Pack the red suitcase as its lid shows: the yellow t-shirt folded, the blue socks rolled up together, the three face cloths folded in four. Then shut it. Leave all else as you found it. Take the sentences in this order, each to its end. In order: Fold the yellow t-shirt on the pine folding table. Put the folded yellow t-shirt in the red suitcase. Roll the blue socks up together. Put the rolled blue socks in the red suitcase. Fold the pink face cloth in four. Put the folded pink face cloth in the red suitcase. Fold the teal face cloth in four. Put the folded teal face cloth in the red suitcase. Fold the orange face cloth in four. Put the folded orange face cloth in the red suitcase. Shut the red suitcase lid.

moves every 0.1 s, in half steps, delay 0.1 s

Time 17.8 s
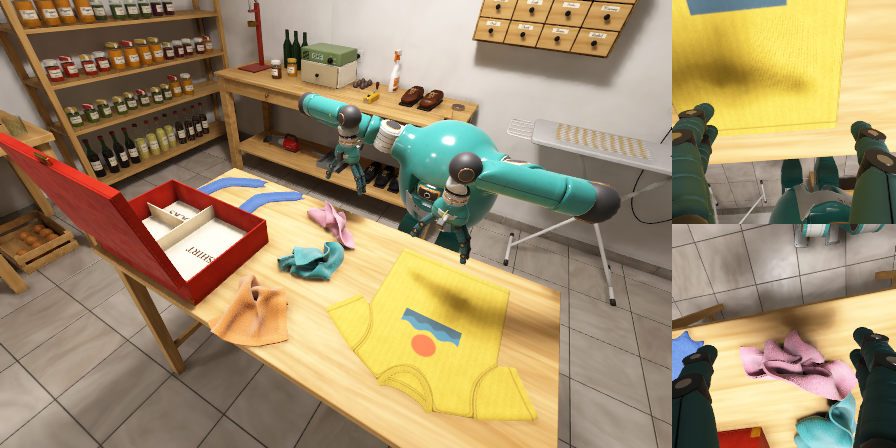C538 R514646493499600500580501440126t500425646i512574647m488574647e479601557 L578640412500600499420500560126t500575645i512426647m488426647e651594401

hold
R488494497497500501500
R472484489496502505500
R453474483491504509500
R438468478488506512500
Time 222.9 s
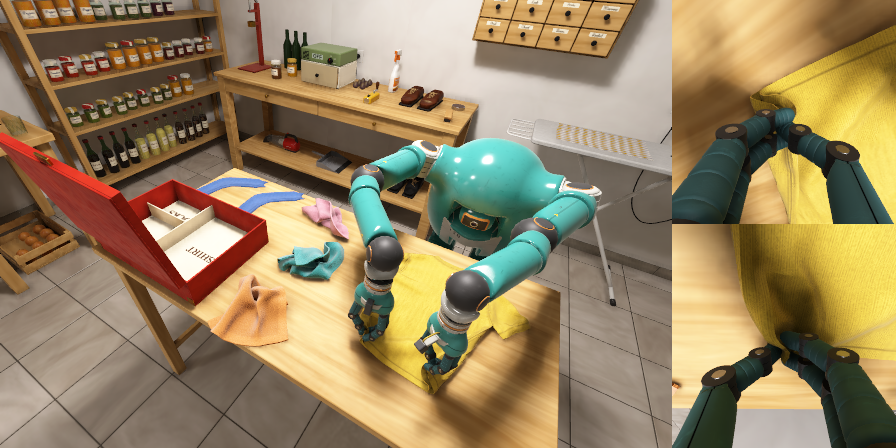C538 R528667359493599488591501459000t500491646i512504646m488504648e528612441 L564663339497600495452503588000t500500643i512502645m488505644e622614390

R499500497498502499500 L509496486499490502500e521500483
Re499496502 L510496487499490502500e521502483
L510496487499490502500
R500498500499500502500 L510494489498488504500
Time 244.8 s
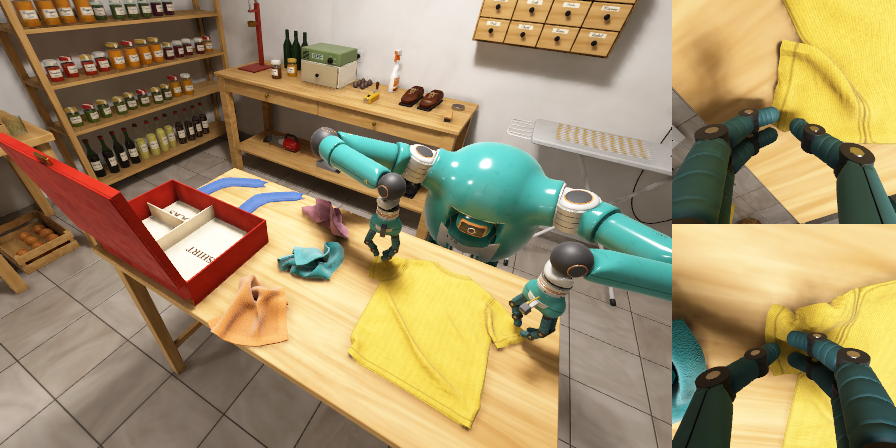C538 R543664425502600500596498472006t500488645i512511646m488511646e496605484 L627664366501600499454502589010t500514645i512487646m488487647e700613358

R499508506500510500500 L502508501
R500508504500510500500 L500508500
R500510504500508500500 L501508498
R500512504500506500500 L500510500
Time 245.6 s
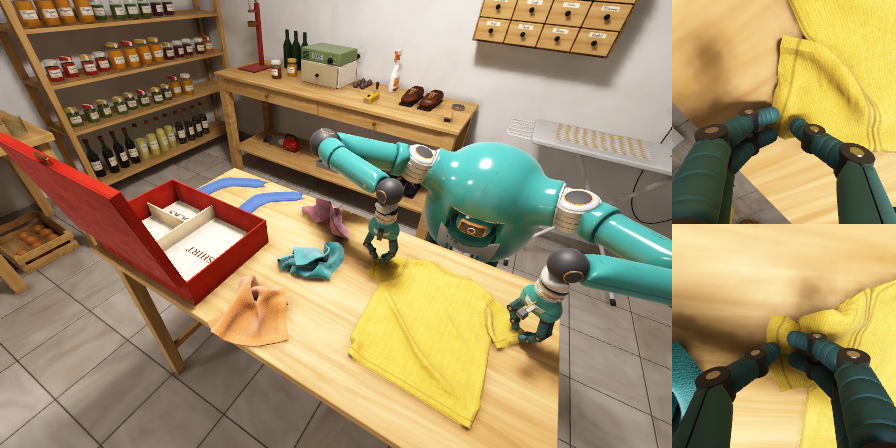C538 R542670427501600500593499463006t500488645i512511646m488511646e496607486 L627669366501600499454502589010t500514645i512487646m488487647e700615358

R500508500 L500506500
hold
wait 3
R500502500 L500502500
R500504500 L500504500
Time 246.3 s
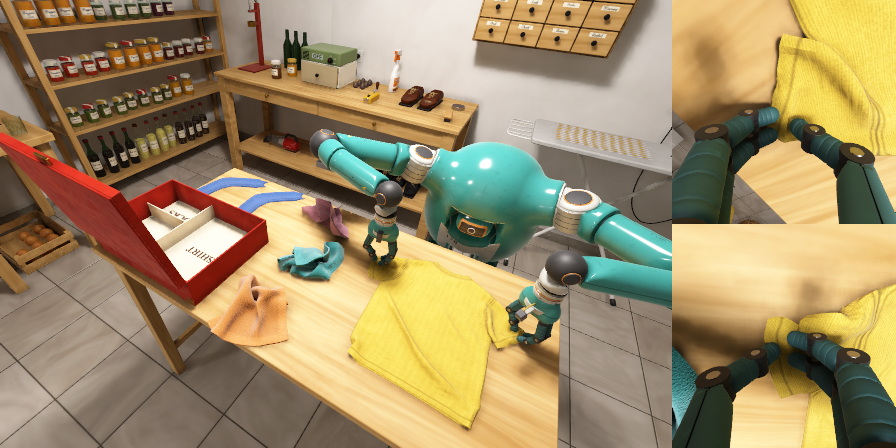C538 R542672427501600500593499463006t500488645i512511646m488511646e496608486 L627670366501600499454502589010t500514645i512487646m488487647e700615358

R500506500 L500506500
R500506500 L500506500
R500506500 L500506500
R500506500 L500506500
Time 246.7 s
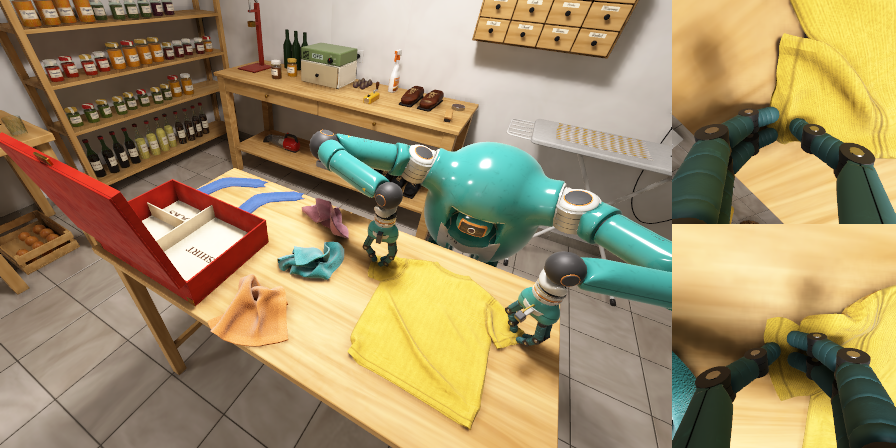C538 R542673427501600499593499463006t500488645i512511646m488511646e496608486 L627671366501600499454502589010t500514645i512487646m488487647e700616358

R500506500 L500506500
hold
Rt500500501
Ri500500501 L500506500i500499501
Rm500501501
Rt500499501 Lt500501501
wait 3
Lt500502501
R499506502i500501500 L503504499m500500501
R499504502501498498500 L506504501
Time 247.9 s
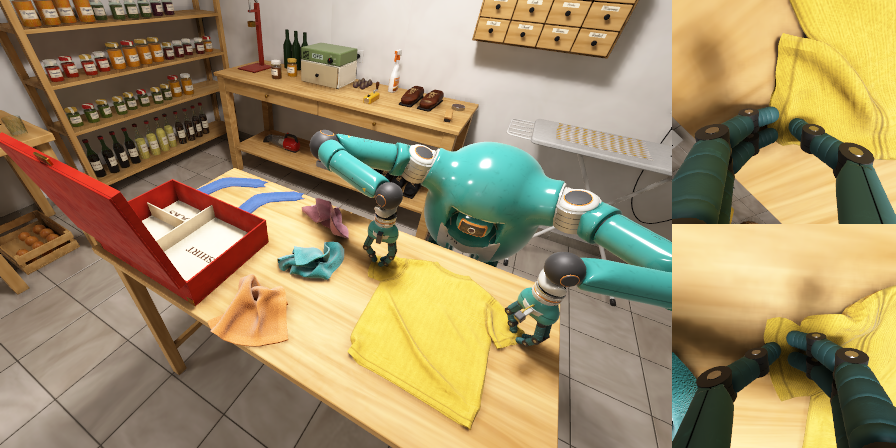C538 R542673427501600499593499463005t500488646i512511647m488511647e496608485 L627672366501600499454502589009t500513646i512487646m488487646e700616358

R497504501501496498500 L508506502
R496506503502494501500m500500499 L507506503t500502500
R496504503502494501500t500498500 L507506503
R496504503500494500500 L507506503m500499500
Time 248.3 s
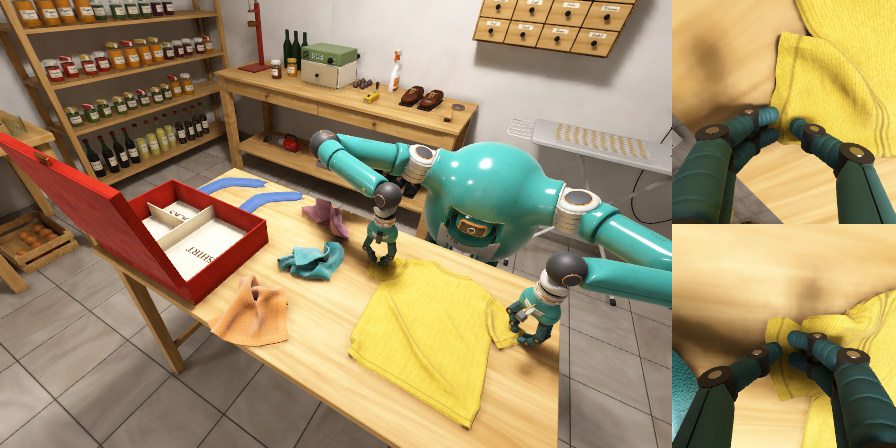C538 R542673427501600500594499466005t500489645i512511647m488511646e496608486 L628672366501600499454502589010t500514646i512487647m488488647e701616358

R496504503500496500500 L509504504
R496504503500496500500t500497501 L509506504
R497504501500496500500 L508506502
R497506501500496500500 L508504502
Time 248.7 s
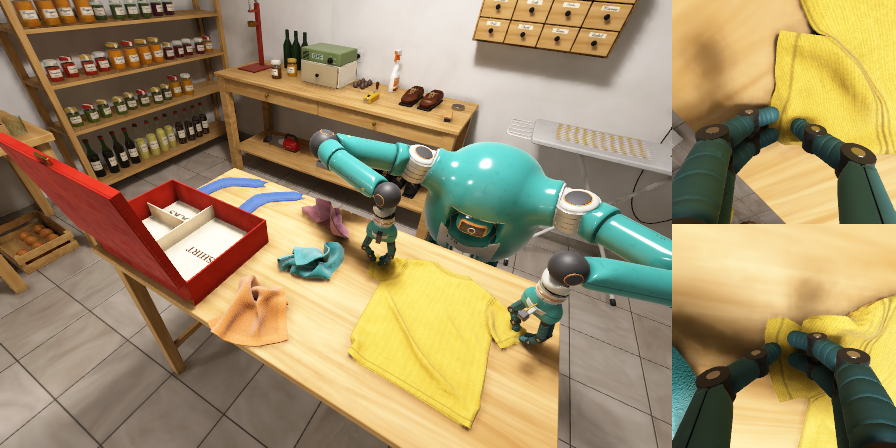C538 R541673428501600500595499469005t500489645i512511647m488511646e496608487 L629672367501600498454502589011t500515645i512487647m488488646e703616359

R496506503500494500500i500499500m500500501 L510504502m500498500
R495504502500494500500 L507506503t500500501
R495504502502494501500t500497502 L507506503
L507504503m500499501
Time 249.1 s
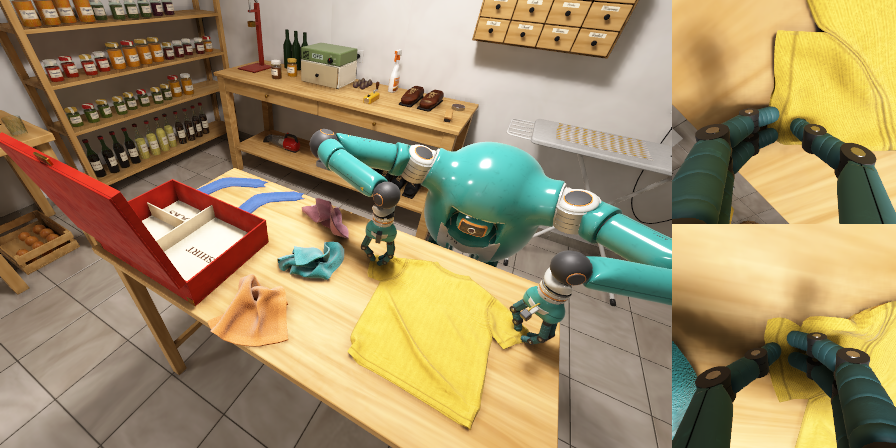C538 R541673428501600499596499473005t500488645i512511647m488511647e496608487 L631672367501600498454502589011t500515646i512487647m488487646e704615359

R497506501500496500500t500497502 L508506502
R496506503501494498500 L508506502
R495504502501494498500 L510504502t500501500
R495504502500496500500t500495502 L507504503
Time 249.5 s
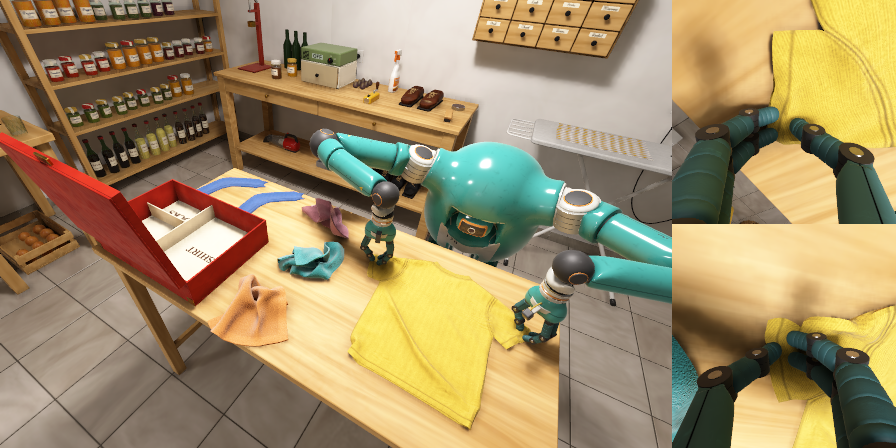C538 R541673428502600500597498477005t500489645i512511647m488511647e495608488 L632672368501600499454502589010t500514646i512487647m488487647e706615360

R496504503500496500500 L507506503
R496506503500494500500t500495501 L507506503i500499501
R496506503502494501500 L507504503502500501500
R495504502502496501500m500500499 L508504502
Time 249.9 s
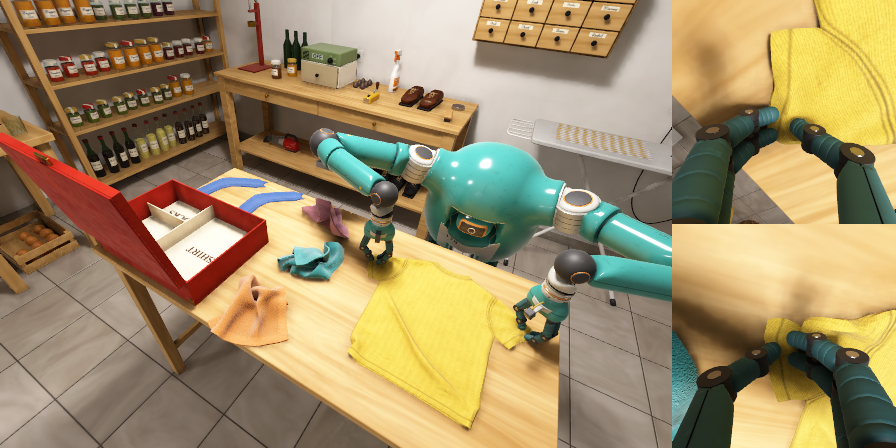C538 R540673428502600500598498480005t500488645i512511647m488511647e495608489 L633672368501600499454502589010t500514645i512487647m488487647e707615361

R495504502500496500500 L508506502i500498500
R495504502500496500500i500500499 L507506503
R496504503500494500500 L509506504
R497506501501494498500i500501500m500500501 L510504502t500499500
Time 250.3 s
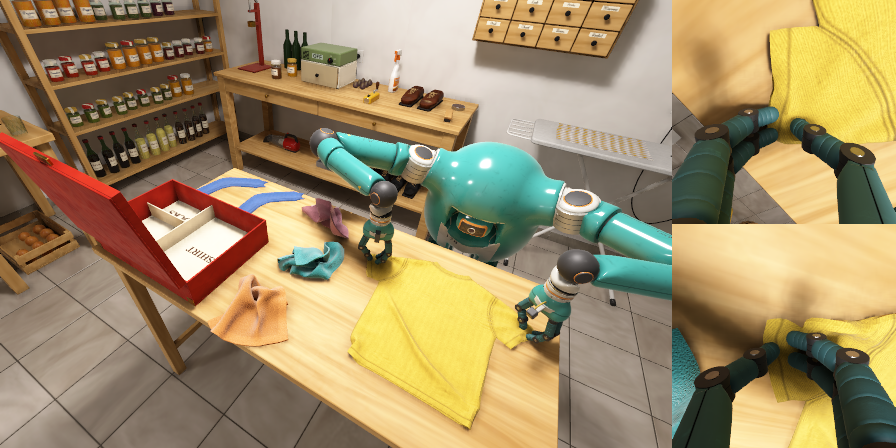C538 R539673429501600500599499484006t500487645i512510646m488511646e495608489 L635672369500600499454501589011t500515646i512487646m488487647e709615361

R496506503501496498500t500498500m500501500 L510504502
R496504503500496500500t500503499i500498499m500498499 L508506502
R496504503500494500500t500506498i500495498m500495498 L507506503
R497504501t500508497i500494498m500494498 L507506503i500499501m500499500
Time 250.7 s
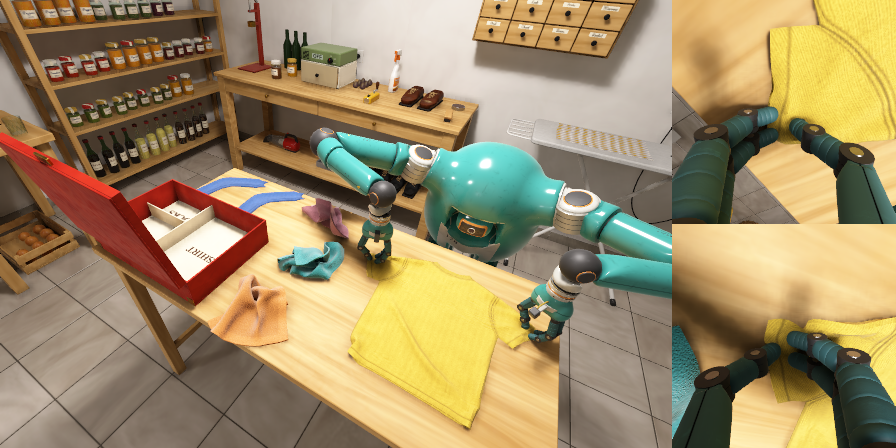C538 R539673429502600500599498487004t500489644i512510646m488511646e495608490 L636672369500600499454501589010t500514645i512486646m488487647e710614362

R497504501502496501500 L507504503
R497504501502494501500t500503499 L510504502t500501500i500500501
R497504501500494500500t500500501i500499500m500499500 L510506502
R496504503500496500500t500498502i500501501m500501501 L509506504
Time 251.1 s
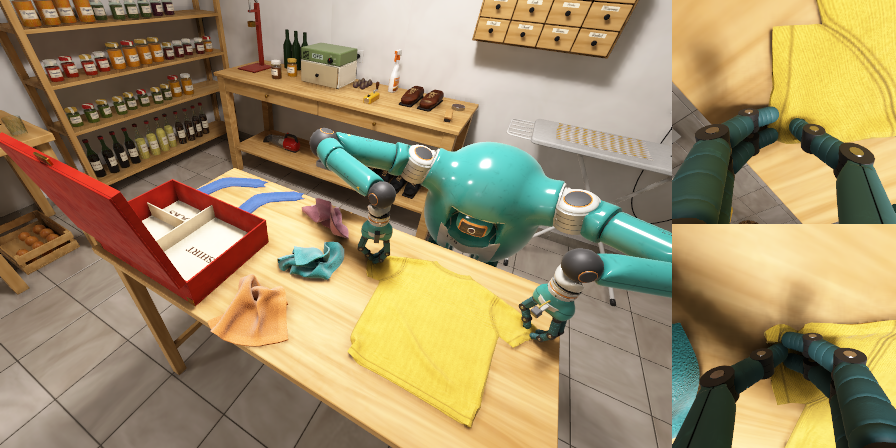C538 R538674429502600500600498491000t500495642i512506644m488507644e495608490 L638672370500600499454501589010t500514645i512487647m488487646e712614363

R495504502500496500500t500497502 L507504503
R495504502500496500500i500501501m500501501 L507504503i500498501m500499501
R496504503500494500500t500497502i500501501m500501501 L507506503
R496506503m500501501 L507506503
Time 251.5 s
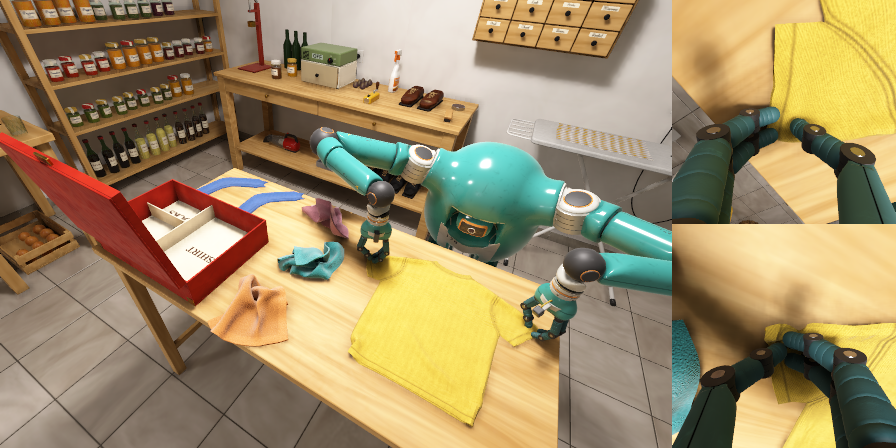C538 R538673429502600500600498495000t500494643i512507645m488508645e495608491 L639672370500600499454501589010t500514645i512488647m488487646e713613364

R496506503502496501500 L508504502
Li500497501
hold
hold
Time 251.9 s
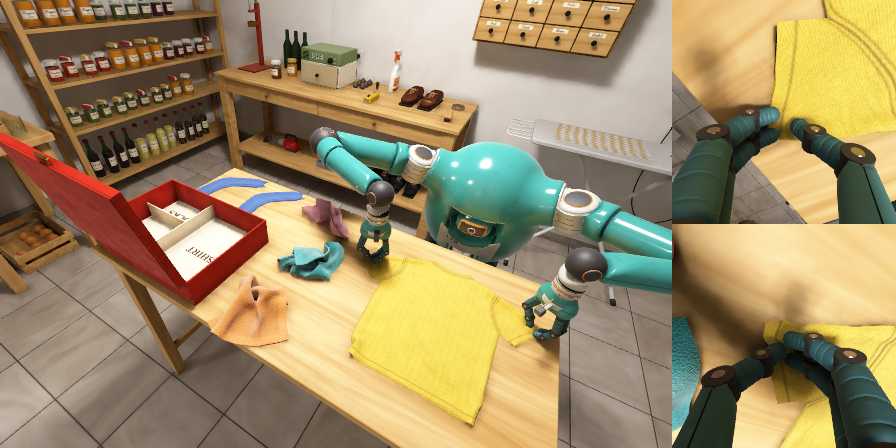C538 R537673430501600500600499497000t500494644i512508646m488508646e495608491 L640672371500600499454501589010t500515645i512488647m488487647e714613364

Rt500497502
Lm500498501
Lt500495500i500504500m500505500
Rt500497501 L502506501i500505500
Lt500495500i500505500m500505500
Lt500494500i500505500m500505500
Li500505500m500505500
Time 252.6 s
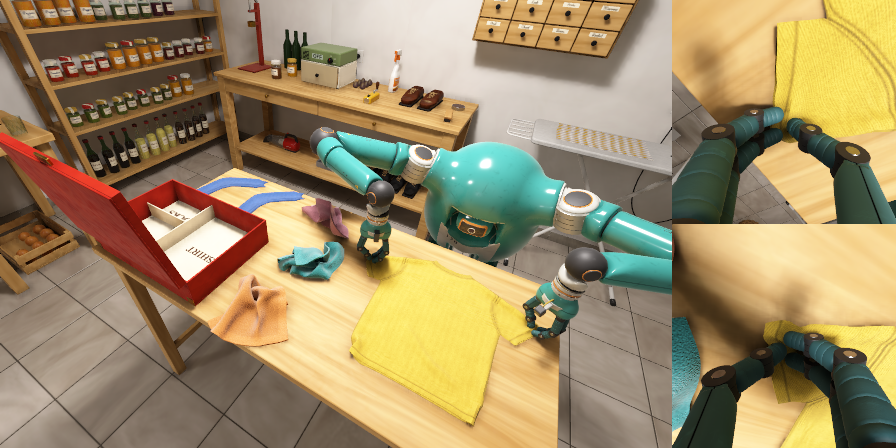C538 R537673430501600500600499497000t500494644i512508646m488508646e495608491 L640672371500600499454501589002t500511646i512492647m488492647e714613364

Lt500500499i500505500m500505500
Li500506500m500506500
Lt500494497i500504498m500504498
L500504500t500482492i500510494m500510494
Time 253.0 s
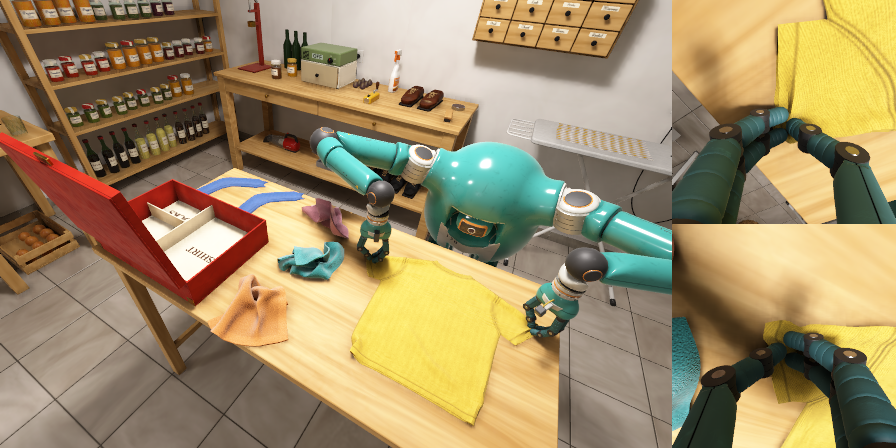C538 R537673430501600500600499497000t500494644i512508646m488508646e495608491 L640672370500600499454501589000t500511646i512497647m488497647e714613364

Lt500474486i500516490m500516490
L500504500t500475485i500517490m500518490
L500504500m500515491
L500504500t500481488
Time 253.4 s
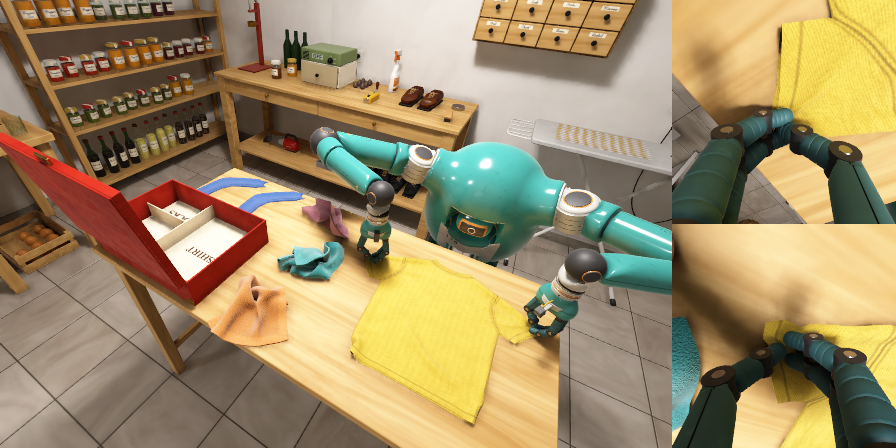C538 R537673430501600500600499497000t500494644i512508646m488508646e495608491 L640672371500600499454501589000t500501642i512500644m488501644e714613364

hold
L500504500
hold
hold
L500506500
hold
Li500515492
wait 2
R497502501t500496502i500502501m500502501 L499500502
R497496501t500491502i500506501m500506501 L496496503
R497492501t500487501i500511501m500511501 L495492502
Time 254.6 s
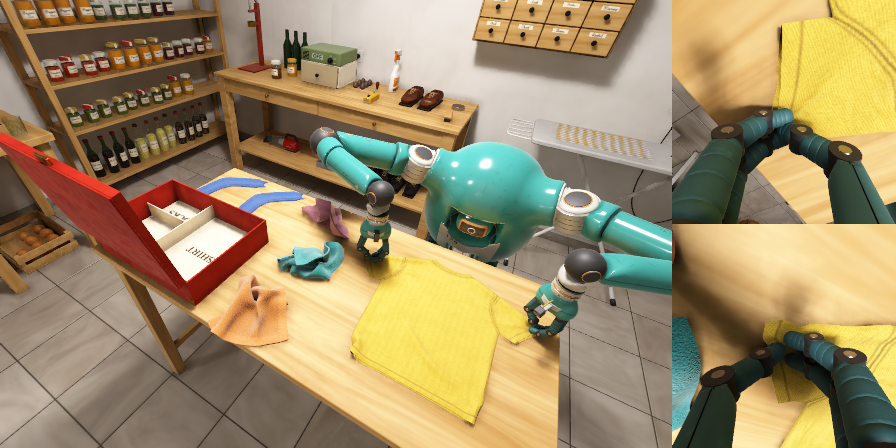C538 R537673430501600500600499497000t500492645i512508646m488509646e495608491 L640672371500600499454501589000t500501642i512500644m488501644e714613364

R499490502t500487500i500511500m500511500 L495488502t500481488
R500490500i500508500 L496486503
R501490498t500496500 L496488503
L497492501
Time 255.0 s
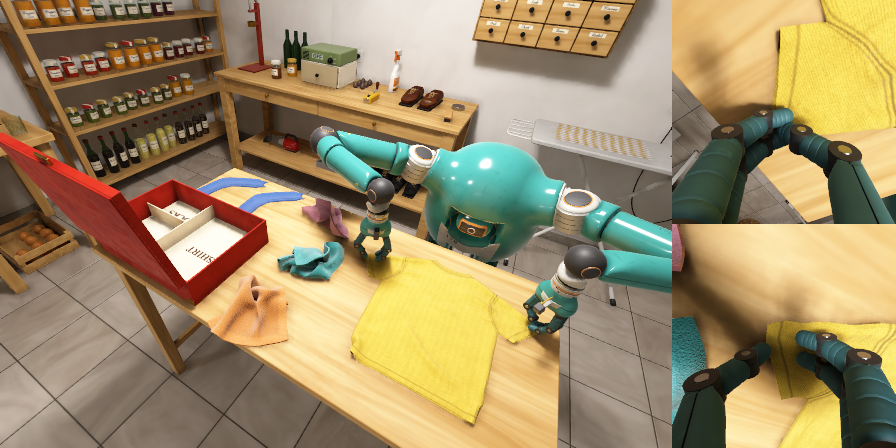C538 R537671430501600500600499497025t500478645i512520647m488520646e495608492 L639669371500600499454501589000t500501642i512500644m488501644e713613364

R500498500
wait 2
Lt500483490i500513493m500513493
Lt500489494i500508496m500508496
Lt500495497i500503498m500503499
Lt500501500i500499501m500498501
R500498500 Lt500504501i500497501m500496501
R503496495500504500500 L498498499t500508501i500493501m500492501
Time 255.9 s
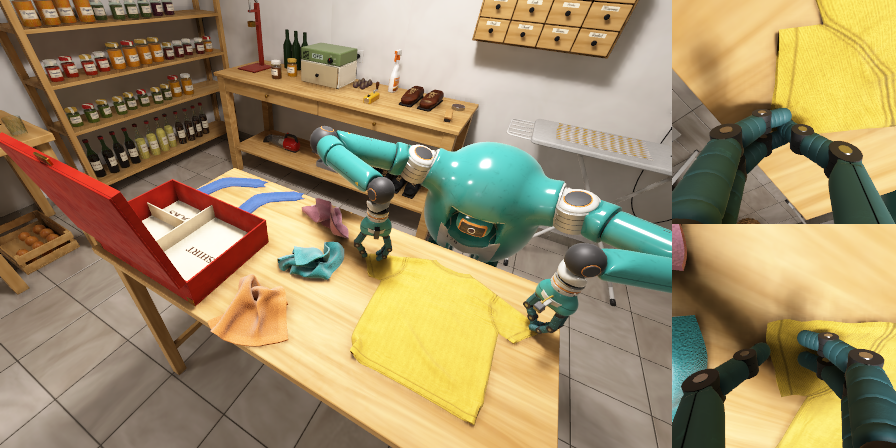C538 R537670430501600500600499497026t500478645i512521647m488521646e495607492 L639669371500600499454501589000t500503643i512498645m488499645e713613364

R504490486500510500500 L496496500t500515502i500485502m500484502
R505486480500514500500 L494496499t500519502i500481502m500481502
R506484477500516500500 L494494499i500485501m500485501
R507482475500518500500 L494492499i500492500m500492500
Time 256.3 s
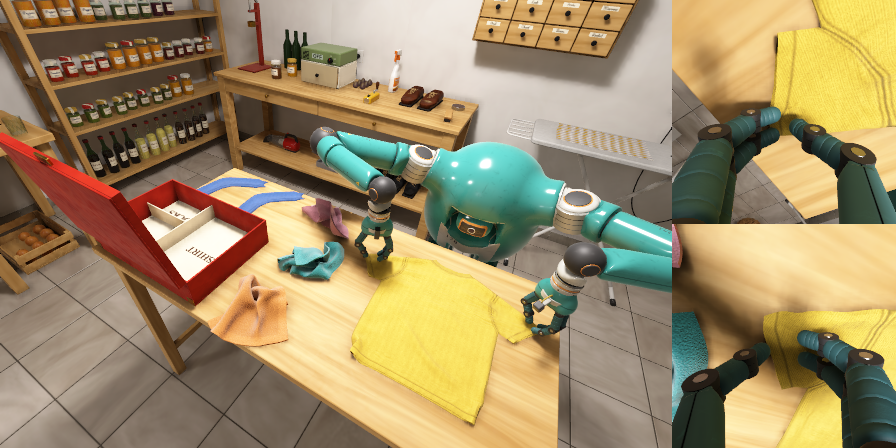C538 R538668427501600500599499489026t500478645i512521647m488521646e496607488 L638668371501600499454501589020t500520645i512483647m488483647e712613363

R507482475500518500500 L494492499t500502500
R509482476500518500500 L495492497
R509482476500516500500 L495492497t500499500
R507482475500516500500 L494494499498498499500i500501500m500501500
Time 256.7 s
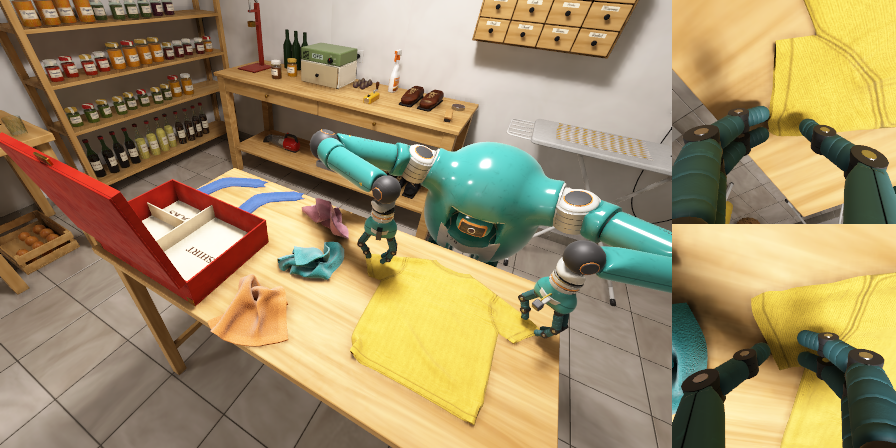C538 R540664421501600500597499476026t500478645i512521647m488521646e496607482 L637667371500600499454501589029t500524645i512478647m488478647e710612362

R507482475500518500500 L493494501
R507482475499518502500 L494492499t500499500
R506484477499516502500 L495492497
R505486480500514500500 L496494500
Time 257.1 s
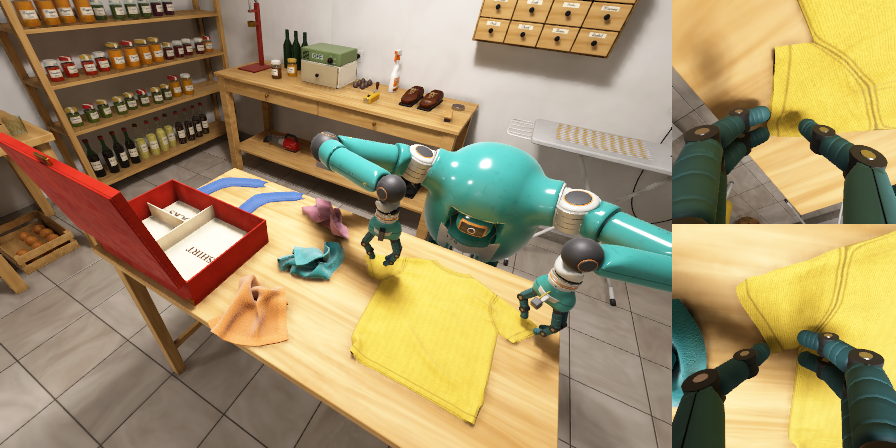C538 R541660416501600500593499464026t500478645i512521647m488521646e498606476 L635665371501600499453502588027t500522645i512479647m488479647e708612362

R505490485500510500500 L496496500
R503494493500506500500
hold
hold
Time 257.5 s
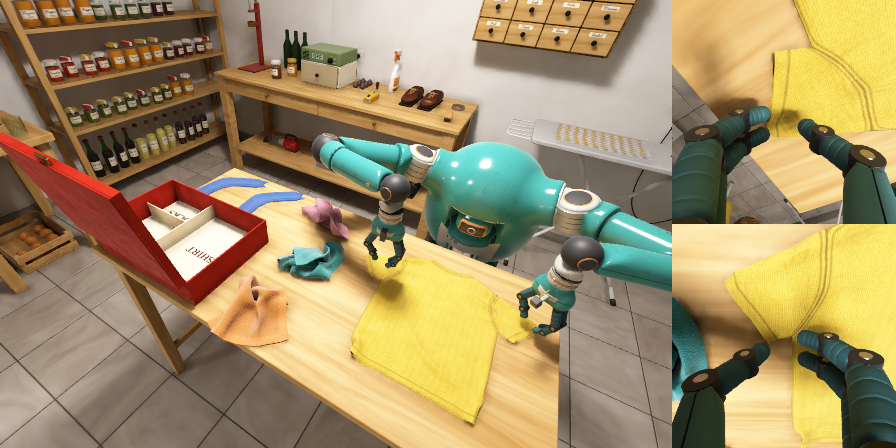C538 R542659413501600500591499458026t500478645i512521647m488521646e498606474 L635664371501600499453502588026t500522645i512479647m488479647e708612361

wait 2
L496500500 B500500502
L491500500500502500500 B500500505
L488500501 B500500507
L485500500500504500500 B500500510
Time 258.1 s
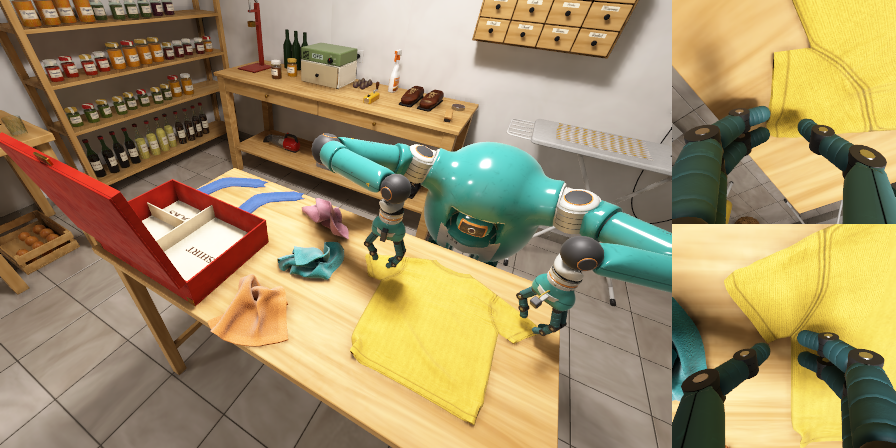C538 R542659413501600500591499458026t500478645i512521647m488521646e498605473 L634664371501600499453502588026t500522645i512479647m488479647e708612361

L480500500500506500500 B500500512
L478500501500506500500 B500500514
L475500502500506500500 B500500515
L472500503500506500500 B500500517
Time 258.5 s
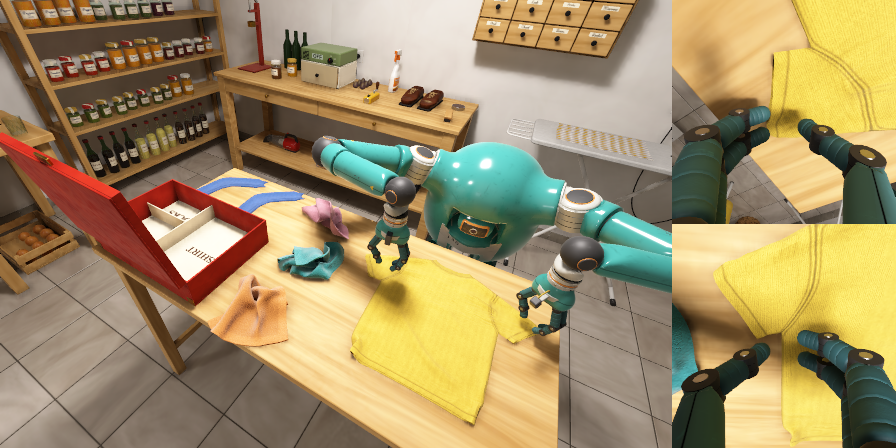C538 R545659409501600500592499461026t500478645i512521647m488521646e499606468 L634664371501600499453502588026t500522645i512479647m488479647e708613362

L471500502500508500500 B500500519
L469500501500508500500 B500500521
L464502501500508500500 B500500522
L463502503500510500500e464502488 B500500523
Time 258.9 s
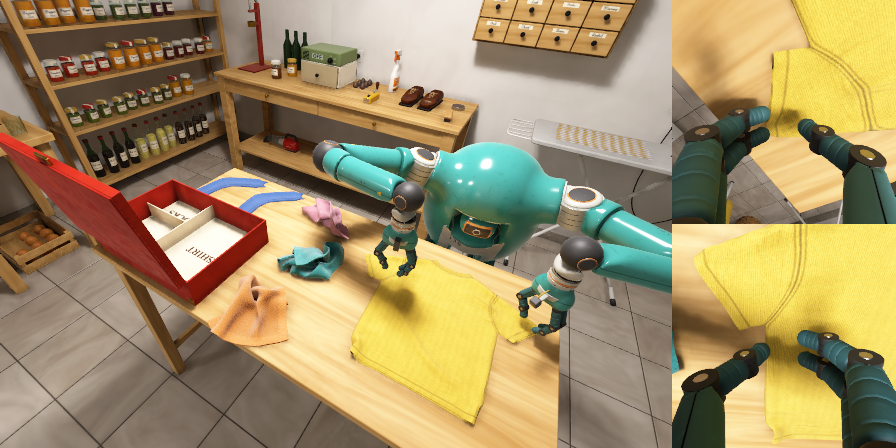C538 R549659404501600500594499467026t500478645i512521647m488521646e500606460 L634664371501600499453502588026t500522645i512479647m488479647e708615363

L463500503500510500500e463496489 B500500523
R500500500 L462498502499508502500 B500500523
L462500502499508502500 B500500524
L463502503500510500500 B500500524
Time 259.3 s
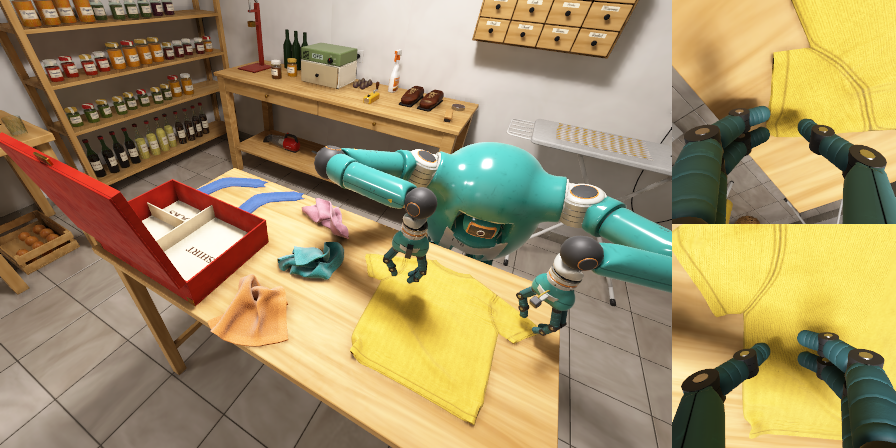C538 R555658398501600500596499473026t500478645i512521647m488521646e502605451 L634664371501600499453502588026t500522645i512479647m488479647e708615365

L464500501500510500500 B500500523
L464500501500510500500 B500500522
L466500502500508500500 B500500522
L468500503500508500500 B500500521
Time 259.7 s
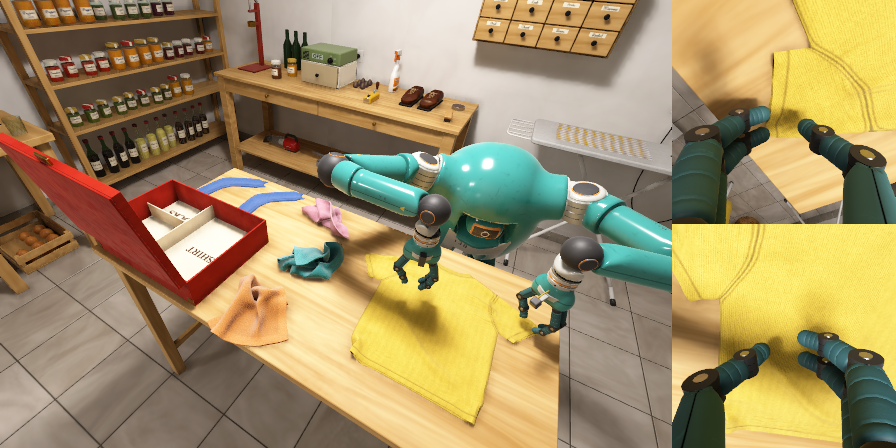C538 R561659393501600500598499480026t500478645i512521647m488521646e505605441 L634664371501600499453501588026t500522645i512479647m488479647e708616368

L471500502500508500500 B500501519
L471500500500508500500 B500501518
L475500502499506502500 B500500516
L478500501499504502500 B500500514
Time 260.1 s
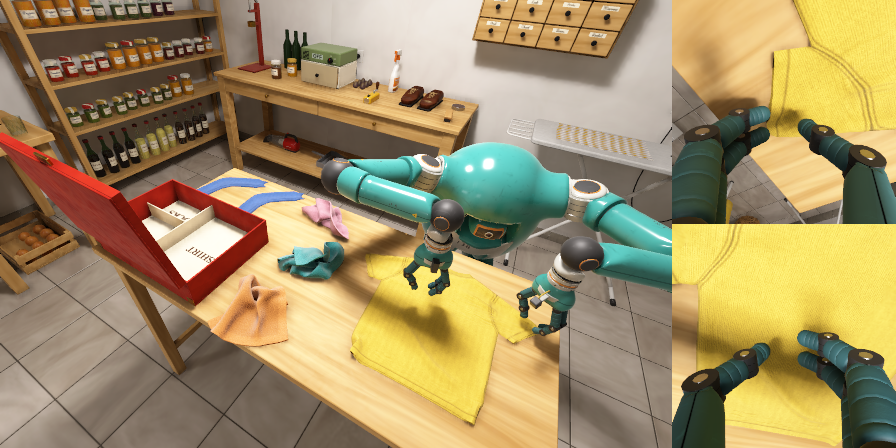C538 R568659388501600500599499487026t500478645i512521647m488521646e508605432 L635664371501600499453501588026t500522645i512479647m488479647e708617371

L479500501500504500500 B500500512
L487500500500504500500 B500500510
L491500500500504500500 B500500507
L491500500 B500500505
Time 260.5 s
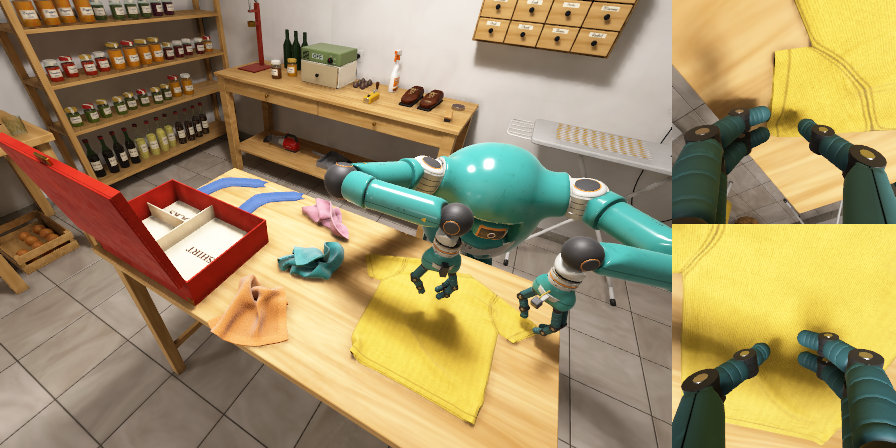C538 R571659386501600500599499490026t500478645i512521647m488521646e510605429 L635664371501600499452501588026t500522645i512479647m488479647e708617372

hold
hold
R501500498 L500500500
R501500483500504500500
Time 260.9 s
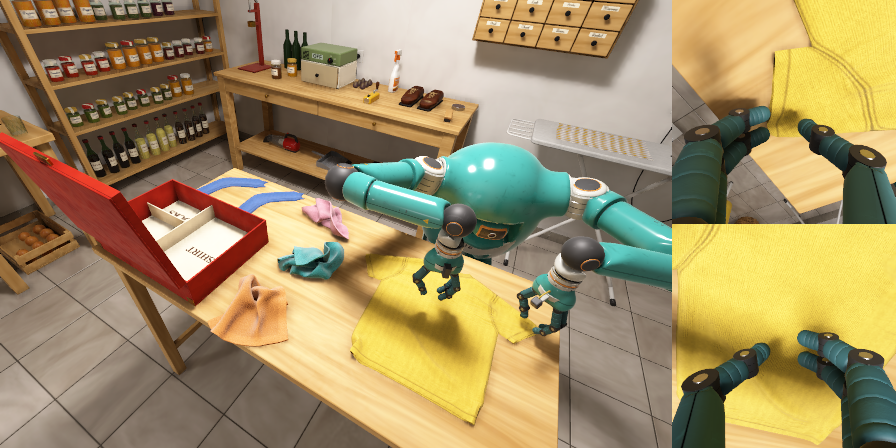C538 R572659385501600500600499491026t500478645i512521647m488521646e510605428 L635664371501600499453501588026t500522645i512479647m488479647e708617372

R502500463497508501500 L498500499
R503500446497510501500
R505500438497512501500 L498500499
R506500435497514501500 L497500501
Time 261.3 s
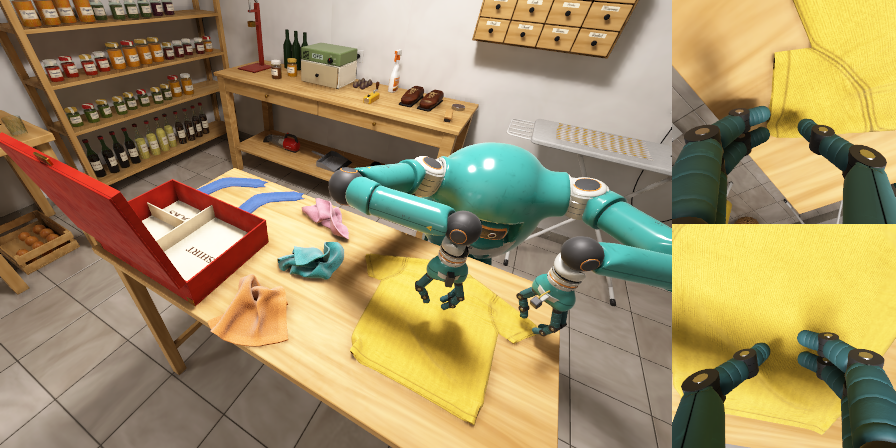C538 R572659377500600499599499485026t500478645i512521647m488521646e513606424 L635664371501600499453502588026t500522645i512479647m488479647e708617372

R506502435497514501500 L497502501
R505502436496514500500 L497502501
R507502437496514500500e533498467 L498502499
R509502438496514500500 L498500499500502500500
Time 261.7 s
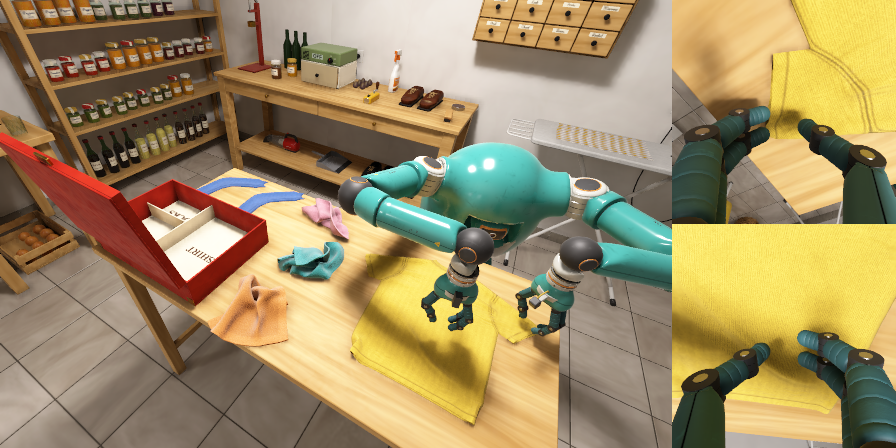C538 R573659363500600497597499474026t500478645i512521647m488521646e519608416 L634665371501600499453501588026t500522645i512479647m488479647e708617372

R509502438496514500500 L498500499
R508502440496514500500 L497502501
R510502441496514503500
R512504442496516503500 L500504500
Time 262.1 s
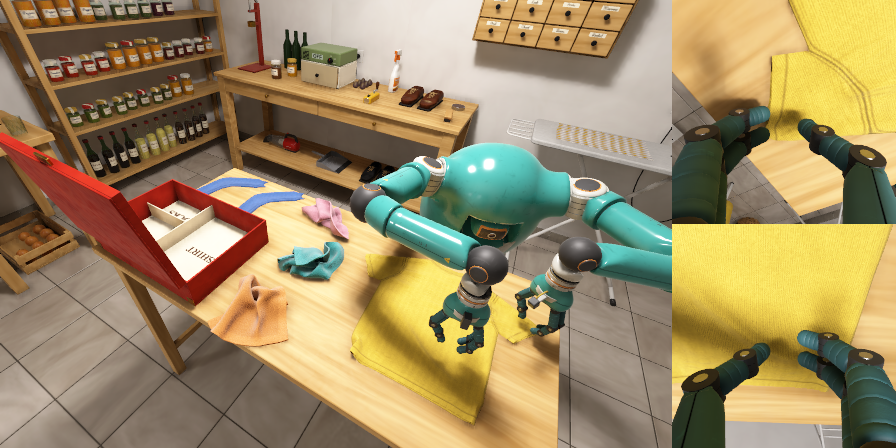C538 R576660348499600495593499463026t500478645i512521647m488521646e529608407 L634665371501600499453502588026t500522645i512479647m488479647e707617372

R513504444496516500500
R513504444496514500500 L498502499
R513506444496512500500 L497502501
R514508447497512501500 L500504500
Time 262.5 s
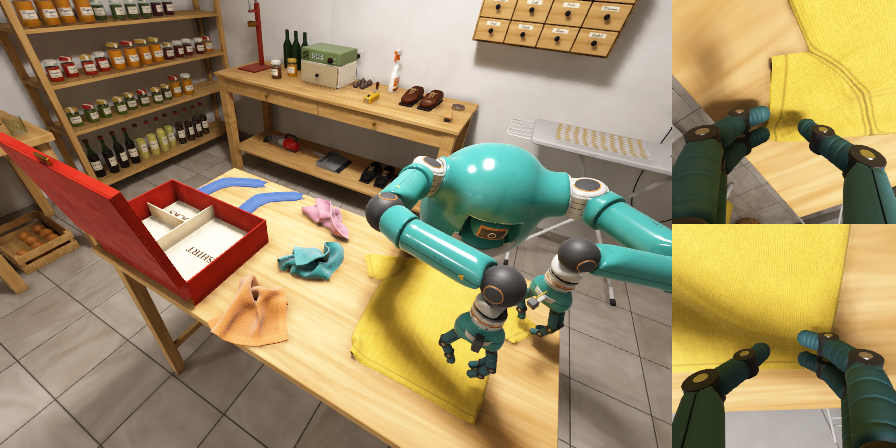C538 R578660337498600493589499454026t500478645i512521647m488521646e536609403 L633665371501600499453502588026t500522645i512479647m488479647e707618372

R514512447497510501500 L500506500
R516520448e557506473 L500508500
R515530449 L500510500
R512528459 L500510500
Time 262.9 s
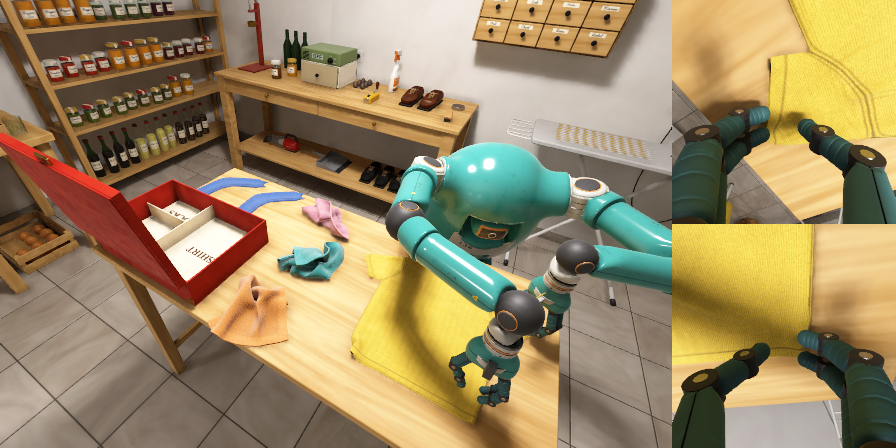C538 R581664325497600492586499449026t500478645i512521647m488521646e547611397 L633667371501600499453502588026t500522645i512479647m488479647e707618372

R508524473 L500508500
R504512486 L500504500
hold
hold
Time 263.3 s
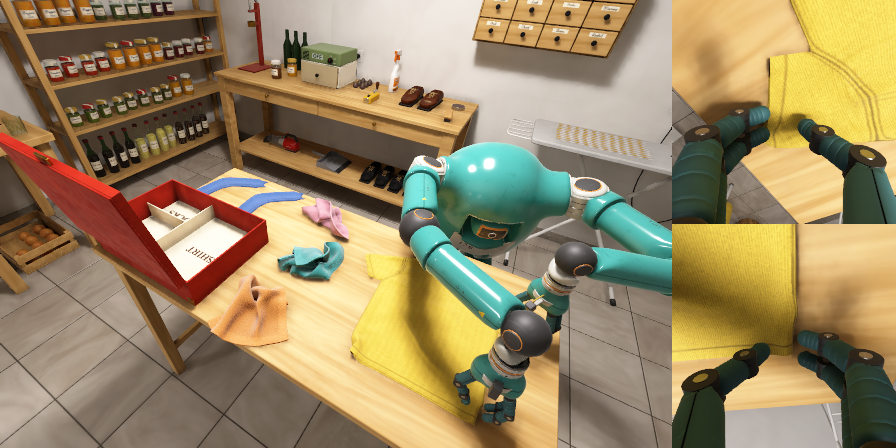C538 R583668320497600492586499450026t500478645i512521647m488521646e555614394 L633668371501600499453501588026t500522645i512479647m488479647e707619372

R500500500
hold
R500504500 L500502500
R500508500 L499506502
R500514500 L498508504
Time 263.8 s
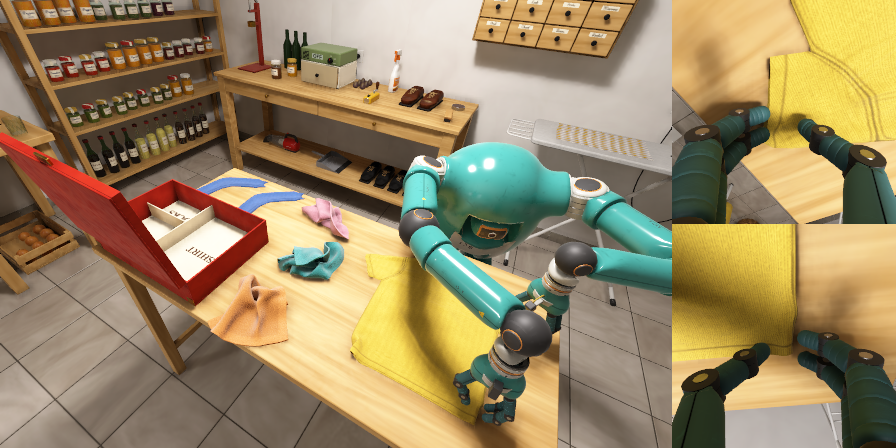C538 R583668320497600492586499450026t500478645i512521647m488521646e555614394 L633668371501600499453502588026t500522645i512479647m488479647e707619372

R500516500 L497508505
R500514500 L498508504
R500508500 L498506504
L499504502
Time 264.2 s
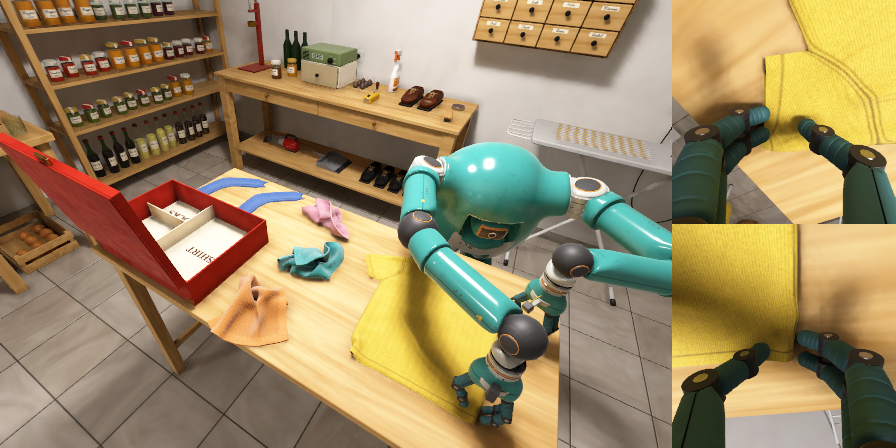C538 R583672320497600492586499450026t500478645i512521647m488521646e555616394 L633670371501600499453502588026t500522645i512479647m488479647e707620372

hold
L500500500
hold
R500500500
R500504500 L500502500
R500506500 L500504500
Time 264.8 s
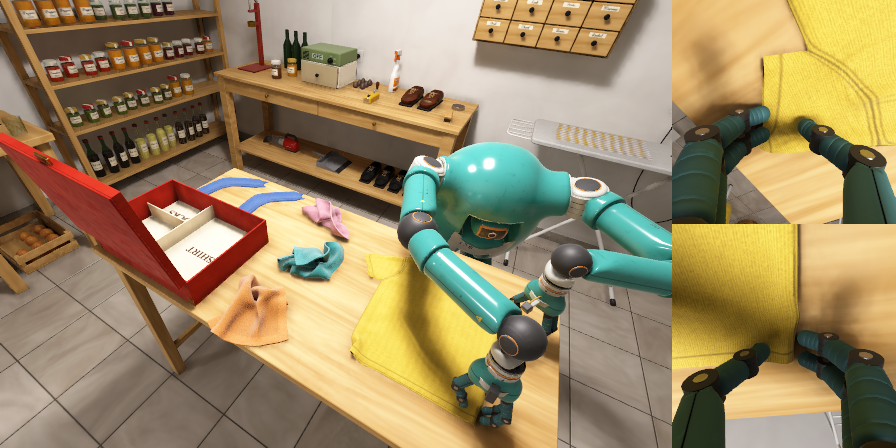C538 R583672320497600492586499450026t500478645i512521647m488521646e555616394 L633670372501600499453502588026t500522645i512479647m488479647e707620372

R500508500 L500508500
R500506500 L500508500
R500506500 L500506500
R499508497 L500508500
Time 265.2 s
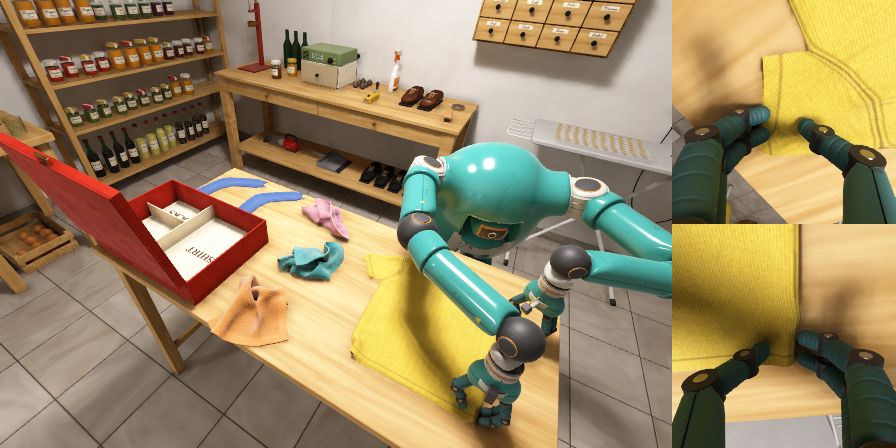C538 R583673321497600492586499450026t500478645i512521647m488521646e555617394 L633671372501600499453502588026t500522645i512479647m488479647e707621372

R499508497
R500510500 L500506500
hold
Rt500500501 Li500500499m500501500
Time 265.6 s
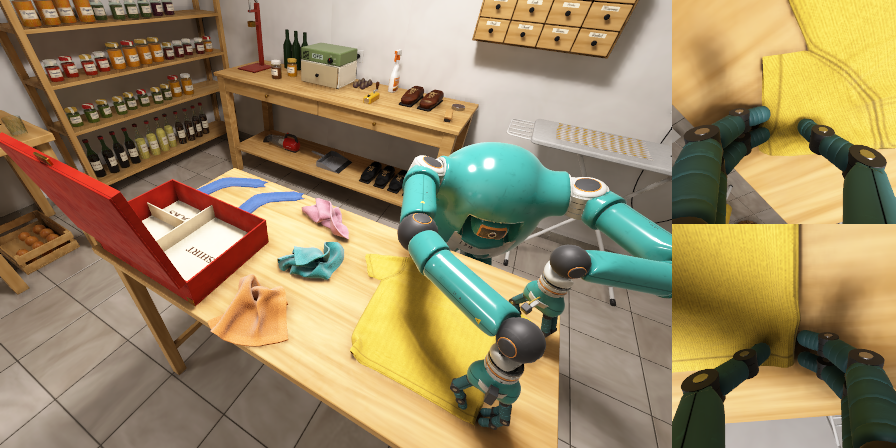C538 R583674320497600492586499450026t500478645i512521647m488521646e555617394 L633671372501600498453502588026t500522645i512479647m488479647e707621372

hold
Lt500500501
Rt500499501
Li500500501
R501508498
R501508498502500501500 Lt500501500
R501508498503500504500
Lt500502500
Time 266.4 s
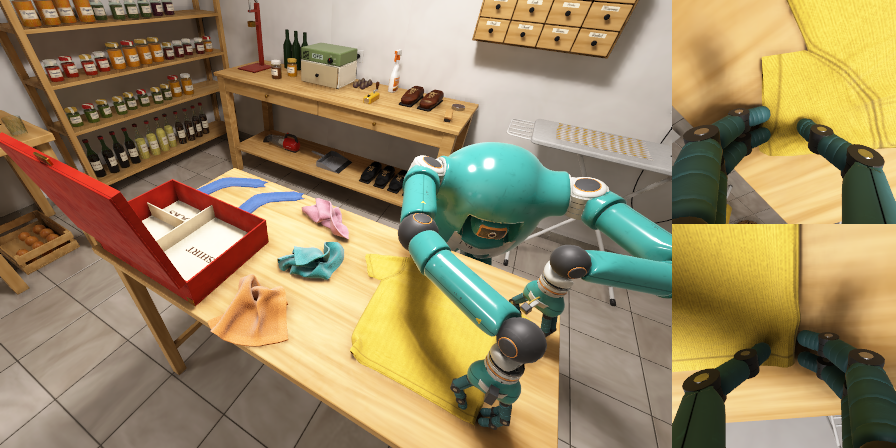C538 R582673320496600492586500450025t500478645i512521647m488521646e556617393 L633671372501600499453502588025t500521646i512479647m488479647e707621372

hold
Rt500499500
Lm500499499
hold
Lm500499500
Rt500504500i500497500m500496500 L500506500t500497500i500504500m500503500
R497508501t500505500i500496500 L499506502t500496500i500505500m500503501
